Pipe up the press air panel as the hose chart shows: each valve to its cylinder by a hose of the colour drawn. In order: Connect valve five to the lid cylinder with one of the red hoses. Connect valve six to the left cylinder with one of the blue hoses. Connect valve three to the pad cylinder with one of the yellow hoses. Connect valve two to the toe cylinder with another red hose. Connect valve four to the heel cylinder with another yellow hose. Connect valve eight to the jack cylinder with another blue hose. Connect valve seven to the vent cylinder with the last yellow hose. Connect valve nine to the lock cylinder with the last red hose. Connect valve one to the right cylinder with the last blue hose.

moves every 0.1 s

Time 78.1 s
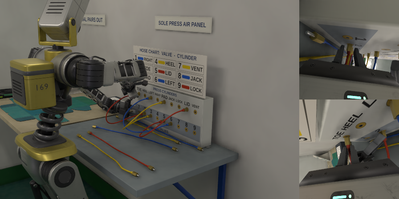C514 R480612717509554583541574447026e489558604 L494636707594519473514403480030e397577692

hold
hold
hold
hold
R499502500501503498494
R497502500503505497500
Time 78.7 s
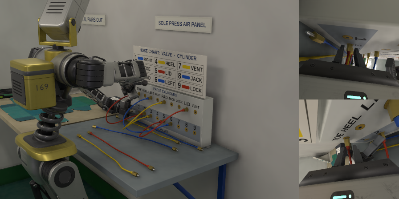C514 R480612717513553584541574446024e489558604 L494636707594519473514403480030e397577692

hold
R500499500502502499500
hold
hold
hold
R500500500499500500476
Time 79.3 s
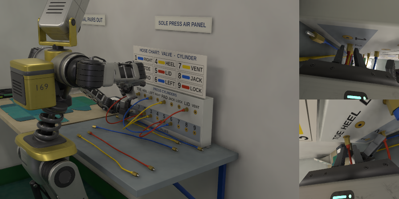C514 R480612717516551585541575447024e488560604 L494636707594519473514403480030e397577692

hold
hold
hold
R502501501499498501500
R506500502498496502500
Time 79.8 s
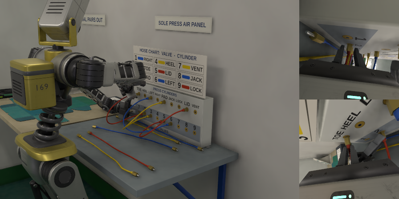C514 R480612717515552584541574447009e488560605 L494636707594519473514403480030e397577692

R511498504497496502500
R515498506497499498500
R518498508501502498500e496507502
R520497510508504502500e502515497
R522497510507504501500e501509497
